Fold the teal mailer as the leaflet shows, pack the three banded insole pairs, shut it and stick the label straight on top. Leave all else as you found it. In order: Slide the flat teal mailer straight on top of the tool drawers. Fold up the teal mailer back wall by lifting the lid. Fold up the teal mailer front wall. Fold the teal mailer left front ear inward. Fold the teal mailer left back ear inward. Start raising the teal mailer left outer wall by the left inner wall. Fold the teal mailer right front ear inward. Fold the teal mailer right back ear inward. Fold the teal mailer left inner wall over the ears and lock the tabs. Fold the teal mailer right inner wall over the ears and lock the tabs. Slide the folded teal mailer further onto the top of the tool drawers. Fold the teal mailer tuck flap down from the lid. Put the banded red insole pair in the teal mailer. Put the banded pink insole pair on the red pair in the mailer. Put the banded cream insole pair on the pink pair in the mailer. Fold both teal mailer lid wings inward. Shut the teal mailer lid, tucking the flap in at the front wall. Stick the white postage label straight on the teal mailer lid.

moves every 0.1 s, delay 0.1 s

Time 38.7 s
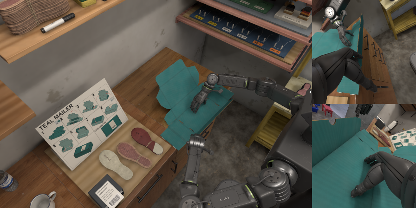C553 R572794466501600492427495432081t512488603i518589604m504591605r489590602l476588586e655742463 L556783393499600497468497405061t513511603i513411604m505463562r492466555l482467550e534733301

L475503533499500501500
L479501542i500499500
Rt505510503m499491502 L487500544e496503542
L499501543e498503541
L509503542i499497499
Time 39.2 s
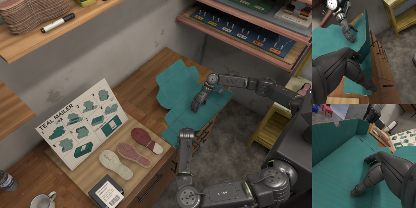C553 R572794466501600492427495432081t512488603i518589604m504591605r489590602l476588586e655742463 L546784405499600495468495405060t513511603i513413605m505463562r492466555l482467550e532734312

Rt505511503m498491502 L520505537
L528506532i500496498
L534507522
Rt506512503 L535508514500500500500
L533508505
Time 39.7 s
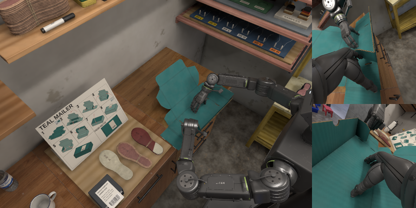C553 R572794466501600492427495432081t512488603i518589604m504590605r489590602l476588586e655742463 L554785419498600495468495405060t513511603i512413604m505463562r492466555l482467550e534737327

Rt506512504 L527508500i500495498
Rt506513504m498490502 L519507498i501495498
Li501495498
Li501495498
Rm497489502
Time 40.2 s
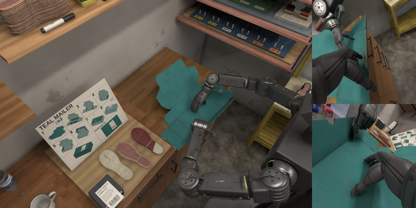C553 R572794466501600492427495432081t512489603i518589604m504591605r489590602l476588586e655742463 L565788419498600495468495405060t513511603i513412604m505463562r492466555l482467550e535740329

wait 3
Rt506513503m498488502
L500501503i501498499
hold
L500501503
hold
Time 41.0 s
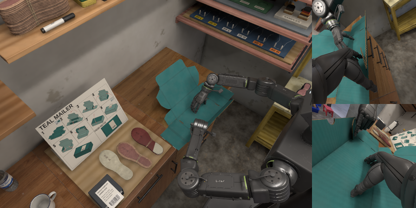C553 R572794466502600492427496432081t512488603i518589604m504590605r489590602l476588586e655742463 L565788420498600495468495405061t513511603i513411604m505463562r492466555l482467550e536740330

Rt507515504m497488503
hold
hold
Rt507515504m498487503 L492486501i500497498
L482470502
L471454503500499500500
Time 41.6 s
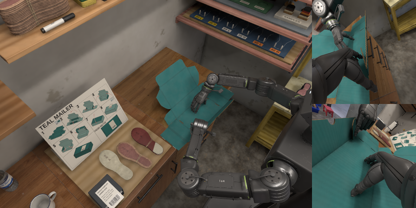C553 R572794466501600492427495431081t512489603i518589604m503591605r489590602l476588586e655742463 L565788420498600495468495405061t513511603i513411604m505463562r492466555l482467550e535740330

Rm498486502 L462451503i500498499e490471497
L447462506500497500500i500499500e492475499
L434478509500496500500
Rm497485502 L426493514500495500500
L425501518500494500500
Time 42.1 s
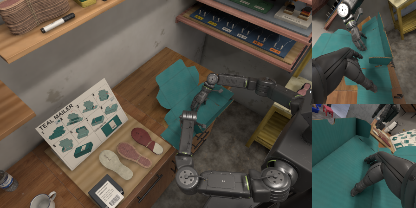C553 R572794466501600491427495431081t513489603i518589604m503591605r489590602l476588586e655742463 L546771422499600495471495404061t513511603i513411604m505463562r492466555l482467550e532730329

L428510525500494501500
L433518531500494501500
Rt506515503 L443521532500494501500
Rm498485502 L454523528500495501500
Rt506514503 L474531519
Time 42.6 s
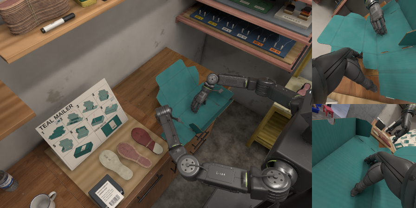C553 R572794466501600491427495431081t513489603i518589604m503590605r489590602l476588586e655742463 L517774432500600495479495402061t513511603i513411604m505463562r492466555l482467550e536729344

Rt506515503 L490539510
L502536502
Rm498485502 L508526495
L514512486500499501500e488509470
Rt506516504 L521503478500498501500
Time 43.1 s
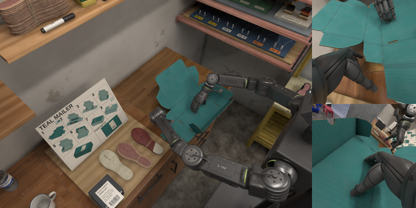C553 R572794466501600492427495431081t513488603i518589604m503590605r489590602l476588586e655742463 L511787436500600495481496402061t513511603i513411604m505463562r492466555l482467550e541733353

Rm498484502 L533494472499497500500
L545490471
L548489480499498499500
L546491493500497499500i501501501
Rt506517504 L541493508500496499500
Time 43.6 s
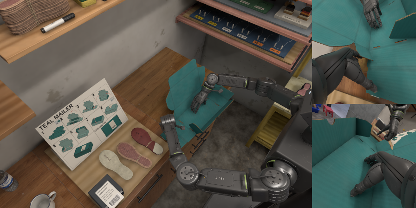C553 R572794466501600492427495431081t513488603i518589604m503590605r489590602l476588586e655742463 L524785425498600495485495401061t513511603i512410603m505463562r492466555l482467550e534734333

L537495520499496499500i501501501
L531497530499497500500
L525501536500497500500
L517506538500498500500e511500536
Rt506518504 L510512537500498500500i501498499
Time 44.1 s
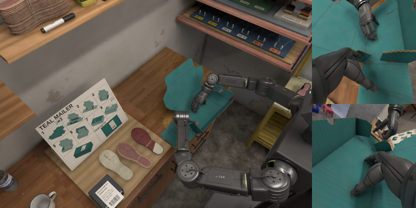C553 R572794466501600492427495431081t513488603i518589604m503590605r489590602l476588586e655742463 L540783432499600495490495401060t513511603i513413604m505463562r492466555l482467550e536735338

L503514532i501497499
L499515525
L498511515i500497499
hold
Rt506518504
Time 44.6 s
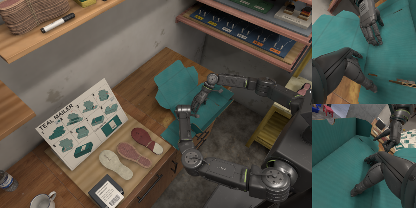C553 R572794466501600492427495431081t513489603i518589604m503590605r489590602l476588586e655742463 L542788444500600495492495400061t513511603i514411604m505463562r492466555l482467550e541736350

Rm498483502
hold
Rt506519504
Li499500500
Li499501500
Li499503500
L500498500i499503501
L500489496i500503501
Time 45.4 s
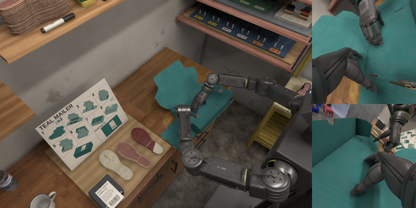C553 R572794466501600492427495431081t513489603i518589604m503590605r489590602l476588586e655742463 L542788445499600495492495400060t513511603i513413604m505463562r492466555l482467550e541736351

L500478490i500504501
L499467485500501499500
Rt506519504m498483502 L497462481501503498500i500502501
Rt506519504 L495463476501505497500i500497500
R504513498 L493470470502507496500i500495499
